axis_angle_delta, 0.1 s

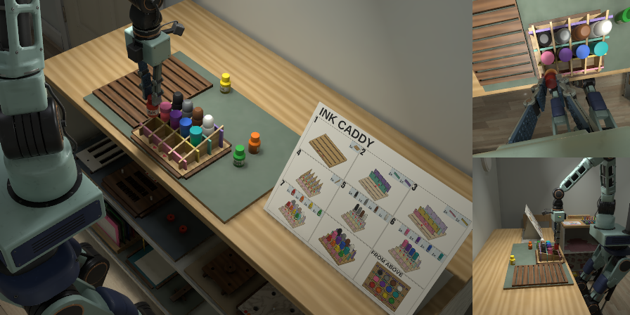R 391 115 963, 0 0 -100, 9 -100 0, 21. Base. Camera -274 -828 1910, 51 48 -71, 72 -69 5

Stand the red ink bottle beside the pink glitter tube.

position: 0.0 -0.1 -2.0; rotation: 0.54 -0.84 0.07 0.3; gripper: 0.0
base: 0.0 0.0 0.0
